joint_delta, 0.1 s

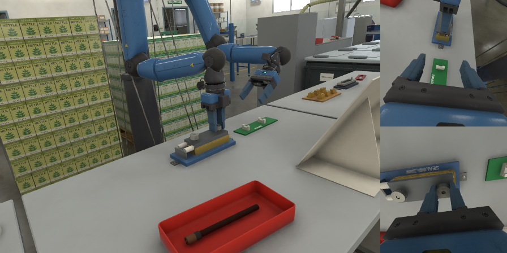R joints 5 -11 110 0 -99 18, 367 -240 71, 0 0 -100, 39 92 0, 29. L joints -14 17 70 53 -98 81, 445 -60 128, -36 -73 -59, -90 44 0, 80. Torso joints 841. Base. Camera 667 -1016 390, -43 83 -35, 90 43 -8

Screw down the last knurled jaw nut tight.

R500499501500500775491 L500499501500500500500
